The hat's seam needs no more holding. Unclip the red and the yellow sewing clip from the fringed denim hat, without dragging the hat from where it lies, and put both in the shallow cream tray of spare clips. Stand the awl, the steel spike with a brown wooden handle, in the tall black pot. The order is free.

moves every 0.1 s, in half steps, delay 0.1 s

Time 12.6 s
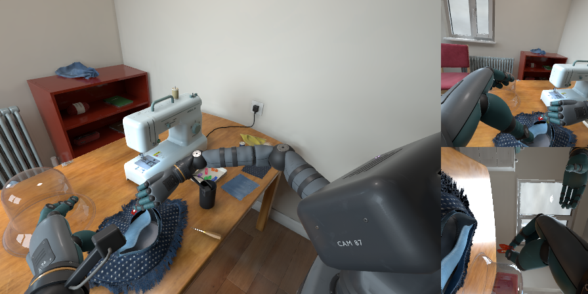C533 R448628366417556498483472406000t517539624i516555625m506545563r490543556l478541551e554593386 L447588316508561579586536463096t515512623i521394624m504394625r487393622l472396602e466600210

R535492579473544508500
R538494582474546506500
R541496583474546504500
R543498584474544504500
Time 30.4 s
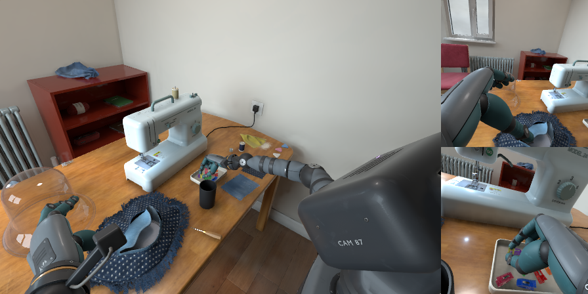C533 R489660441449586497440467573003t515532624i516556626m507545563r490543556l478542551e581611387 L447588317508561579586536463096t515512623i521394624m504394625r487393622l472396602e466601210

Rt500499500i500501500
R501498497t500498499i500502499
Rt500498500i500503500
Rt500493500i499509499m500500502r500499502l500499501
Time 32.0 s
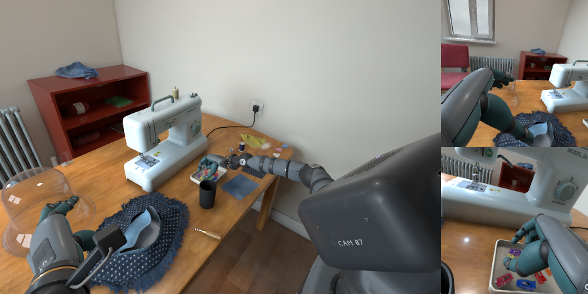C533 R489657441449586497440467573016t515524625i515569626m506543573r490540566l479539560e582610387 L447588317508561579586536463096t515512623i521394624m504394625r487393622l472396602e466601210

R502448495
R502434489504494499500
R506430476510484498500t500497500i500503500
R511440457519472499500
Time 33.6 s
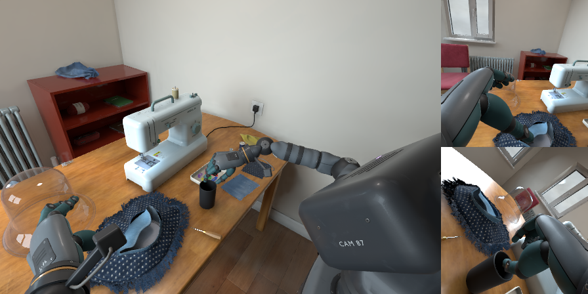C533 R501633398455589506416461462022t515521624i515572626m506544575r490540566l479539560e602600383 L447588317508561579586536463096t515512623i521394624m504394625r487393622l472396602e466601210

R519520433528454495500
R519526433528456495500
R520530434528456495500
R520532434528454495500
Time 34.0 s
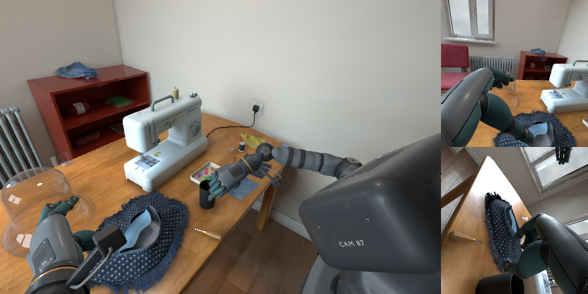C533 R505638384455589510434475429022t515521624i515572626m506544575r490540566l479539560e604600383 L447588316508561579586536463096t515512623i521394624m504394625r487393622l472396602e466601210

R518536435526456496500
R517546440525460497500
R515554449520466497500
R509562469514478497500e489512504
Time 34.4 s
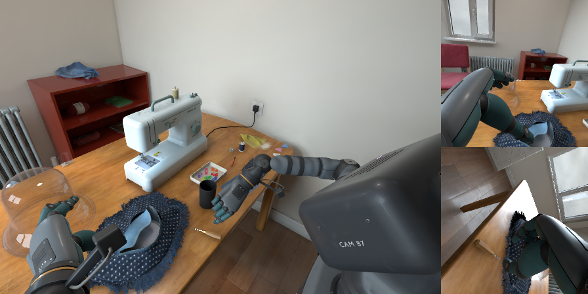C533 R509647371453587514460493408022t515521624i515572626m506544575r490540566l479539560e603601383 L447588316508561579586536463096t515512623i521394624m504394625r487393622l472396602e466601210

R505564485506490500500
R502552495
R503538497
R502518499
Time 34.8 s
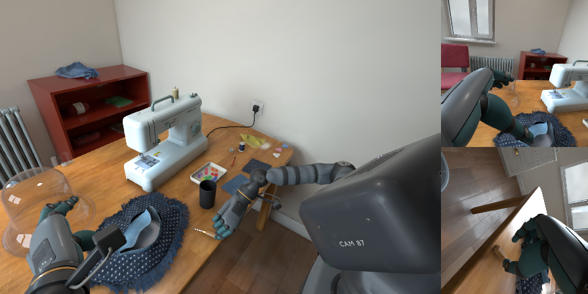C533 R510660368453587514467497406022t515521624i515572626m506544575r490540566l479539560e601604383 L447588316508561579586536463096t515512623i521394624m504394625r487393622l472396602e466601210

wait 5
R502500499
hold
hold
R502508499
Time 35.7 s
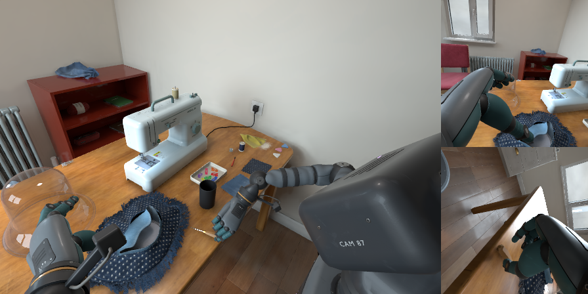C533 R510661368453587514467497406022t515521624i515572626m506544575r490540566l479539560e601605383 L447588316508561579586536463096t515512623i521394624m504394625r487393622l472396602e466601210

R502518499
R502522499
R502518499
R502514499
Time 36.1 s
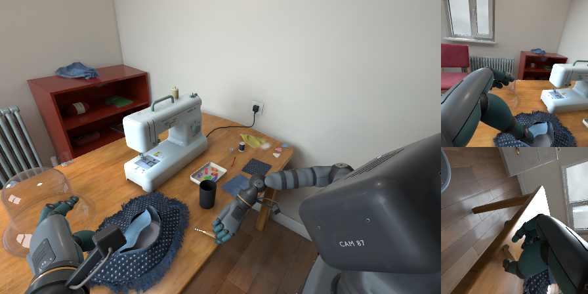C533 R510665368453587514467497406022t515521624i515572626m506544575r490540566l479539560e601606383 L447588316508561579586536463096t515512623i521394624m504394625r487393622l472396602e466601210

R501512497
R501508497
hold
hold
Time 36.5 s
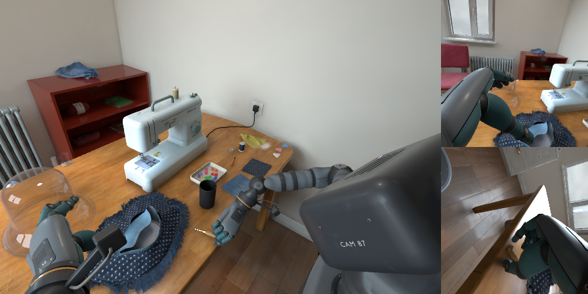C533 R510667368453587514467498406022t514521624i515572626m506544575r490540566l479539560e600607383 L447588316508561579586537463096t515512623i521394624m504394625r487393622l472396602e466601210

Rt501505500i500494499
hold
Rt501505500i500495500
Rt501505500i499497500
Ri500496500
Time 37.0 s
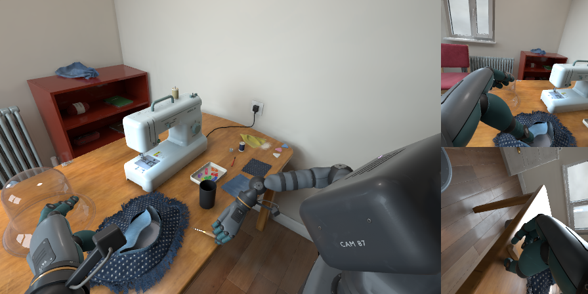C533 R510667369453587515467498406017t513524624i516567625m506544575r490540566l479539560e600607383 L447588316508561579586536463096t515512623i521394624m504394625r487393622l472396602e466601210

Rt502505500i500495500
Rt502505500i500496500
Rt502506500i500495500
Rt502506500i501495500
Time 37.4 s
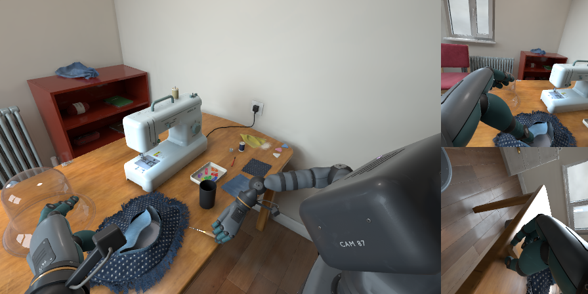C533 R510667369453587515467498406011t513527624i515563625m506544575r490540566l479539560e600607383 L447588316508561579586536463096t515512623i521394624m504394625r487393622l472396602e466601210

Rt502506500i501495500
Rt502503499i501498499
Rt502507498i501494498m500500498r500501499l500500499
Rt502511496i501490496m500500497r500500497l501500497
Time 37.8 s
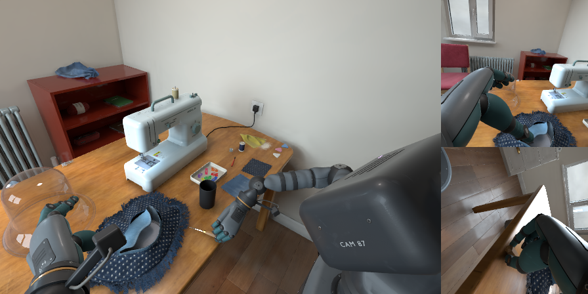C533 R510667368453587514467498406007t514530625i516560626m506544575r490540566l479539560e600607383 L447588316508561579586536463096t515512623i521394624m504394625r487393622l472396602e466601210

Rt502511497i501489497m500500497
Rt502511497i502489496m500500497r500500497l501501497
Rm500500497r500500497l501500497
Rm500500497r500500497
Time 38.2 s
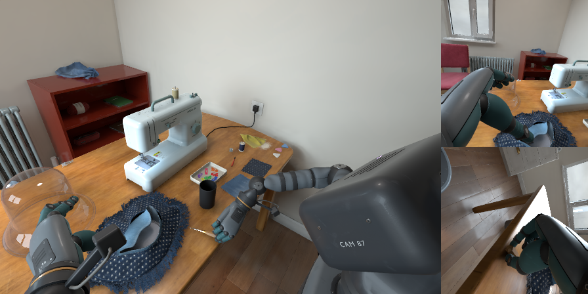C533 R510667368453587514467497406005t514531624i516559625m506544571r490540563l479539557e600607383 L447588316508561579586536463096t515512623i521394624m504394625r487393622l472396602e466601210

Rm500500497r500500497l500500498
hold
R502496499t502511497m500500497r500501497l500500498
R502486499
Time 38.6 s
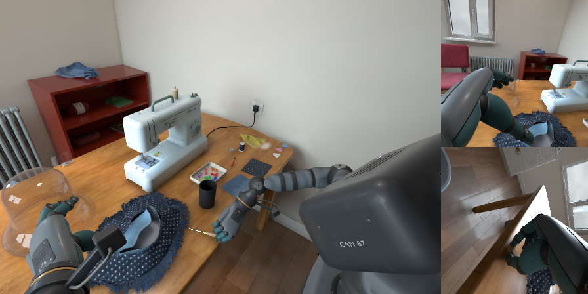C533 R510667368453587514467497406005t514532624i516558625m506544568r491540560l479540554e600607383 L447588316508561579586536463096t515512623i521394624m504394625r487393622l472396602e466601210

R502468499t502510498i501492498m500500497l500501498
R501450497t501506499i500495499m500500497r499501499
R500436500499502498500t501505499i500496499m500500499r499502500l500501500
R499428503497504497500m500500501r499501501l500501501
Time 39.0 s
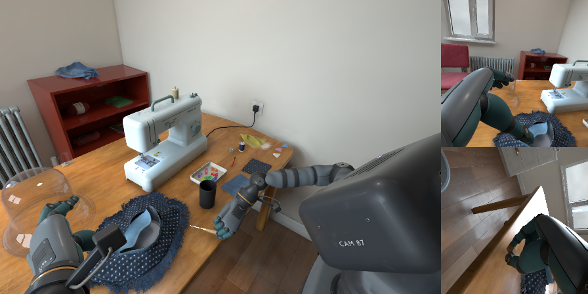C533 R510660368453587514467497406005t514532624i516559625m506544564r490541557l479540552e601605383 L447588316508561579586536463096t515512623i521394624m504394625r487393622l472396602e466601210

R494426511492512495500m500500502
R490426523484526491500m500500502r500500501l500500501
R486430531478536487500
R483440534473540487500
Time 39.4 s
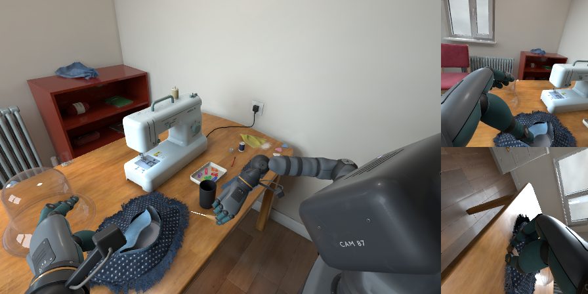C533 R509645371458590513457493410005t515532624i516559625m506544566r490542558l478541553e601601384 L447588316508561579586536463096t515512623i521394624m504394625r487393622l472396602e466601210

R481448535473542485500
R482450537473542485500
R483454534472540487500
R485456534470540488500
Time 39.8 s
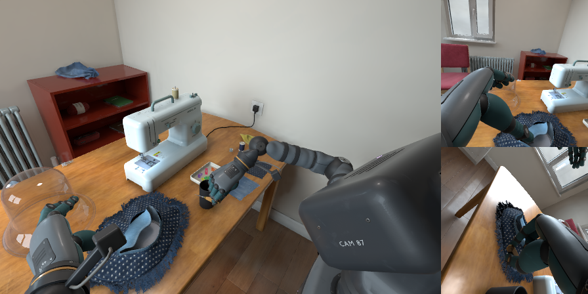C533 R505633379472596504430483430005t515532624i516559625m506544566r490542559l478541553e597601385 L447588316508561579586536463096t515512623i521394624m504394625r487393622l472396602e466601210

R487458533467540487500
R486460531467540487500e477492507
R486464531468538489500e479492506
R486466531466538490500e481492505
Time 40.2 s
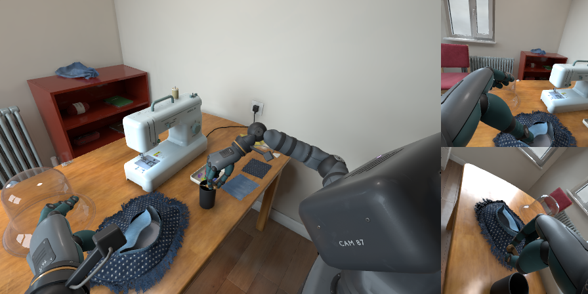C533 R502624386480597487411477460005t515532624i516559625m506544566r490542559l478541553e592600387 L447588316508561579586536463096t515512623i521394624m504394625r487393622l472396602e466600210

R487468528464538490500t499505499m500500501r500500501l501500501
R490470530464536490500
R489472528464534490500
R489474528462534491500
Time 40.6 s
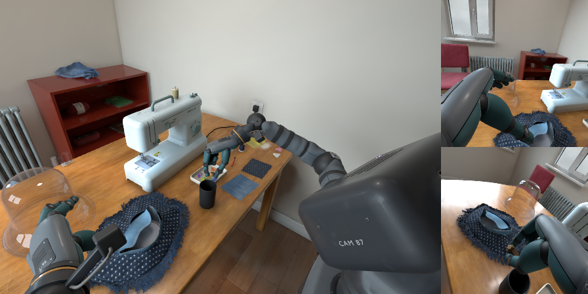C533 R499617392482592467403478493005t514531625i516559625m507544567r490542559l479541554e589599388 L447588316508561579586536463096t515512623i521394624m504394625r487393622l472396602e466600210

R489476528460532492500
R489478528460532492500
R490480525462532491500
R492484523462530491500
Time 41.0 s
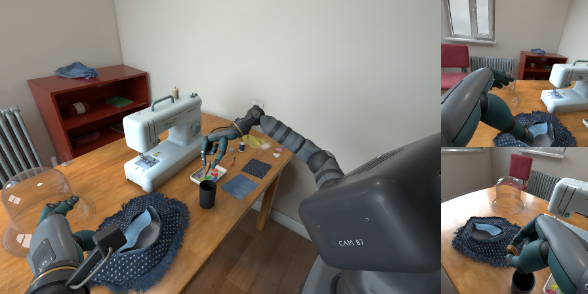C533 R496611398477580445403487523005t513531625i516559625m507544567r490542560l479541554e585598388 L447588317508561579586536463096t515512623i521394624m504394625r487393622l472396602e466600210

R495496519470524494500
R497516510481516496500
R499520503
R502510499
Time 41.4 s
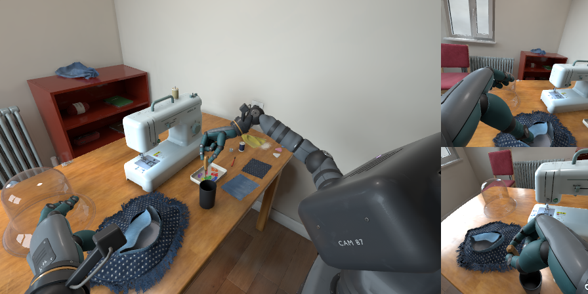C533 R494611402469568433409500542005t513531625i516559625m507544567r490542560l479541554e584599389 L447588317508561579586536463096t515512623i521394624m504394625r487393622l472396602e466600210

R501502497500500500500
hold
hold
hold
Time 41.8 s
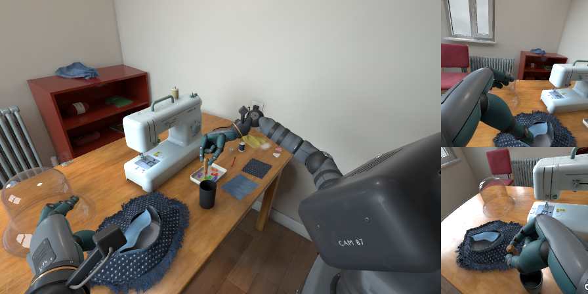C533 R494612402469568433409500542005t513531625i516559625m507544567r490542560l479541554e584599389 L447588316508561579586536463096t515512623i521394624m504394625r487393622l472396602e466600210

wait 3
R510514498
R516530502
R516548507
R509562507
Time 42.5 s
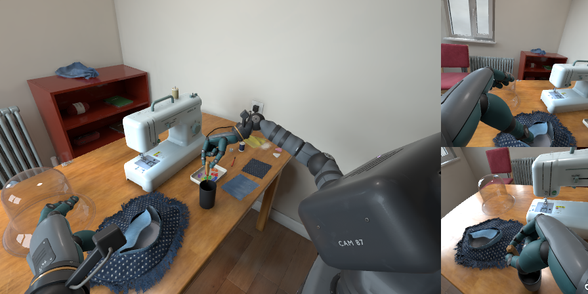C533 R496616402469568433409500542005t513531625i516559625m507544567r490542560l479541554e586600388 L447588316508561579586536463096t515512623i521394624m504394625r487393622l472396602e466600210

R505570509
R504570509
R501562508e491514499
R500552506t502505498
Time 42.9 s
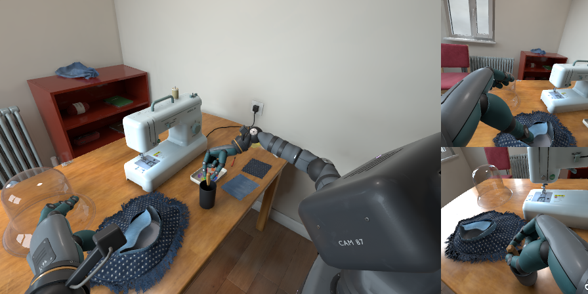C533 R497633405469567433409500542005t513531625i516559625m507544567r490542560l479541554e586605387 L447588317508561579586536463096t515512623i521394624m504394625r487393622l472396602e466601210

R501538504t502506498
R503530501t501505499
R502516499t499502500i500499500
Rt499499500i500501500
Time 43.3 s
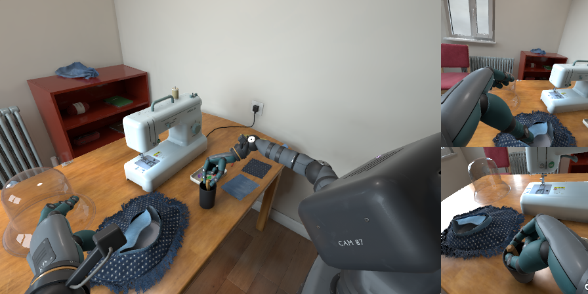C533 R497640406469567433409500542005t514531624i516559625m507544567r490542560l479541554e585607387 L447588317508561579586536463096t515512623i521394624m504394625r487393622l472396602e466601210

Rt499499500i500501500
Rt500498500i500502500
Rt500497500i500503500
Rt500495500i499506500m500500501r500500501l500500501
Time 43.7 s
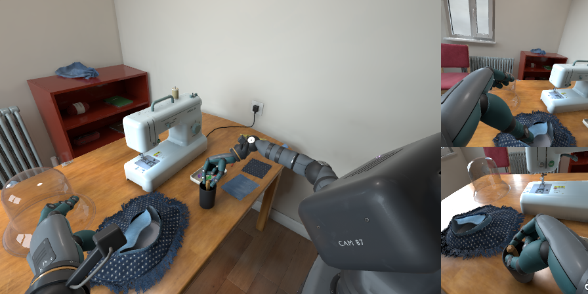C533 R497640406469568433409500542008t513530625i516561625m507544567r490542560l479541554e585607387 L447588317508561579586536463096t515512623i521394624m504394625r487393622l472396602e466601210

Rt501490500i499511500m500499503r500499503l500499502
Rt501492500i499510500m500499505r500499504l500498503
Rt501495500m500499504r500498503l500498503
Rt501499500m500500502r500499503
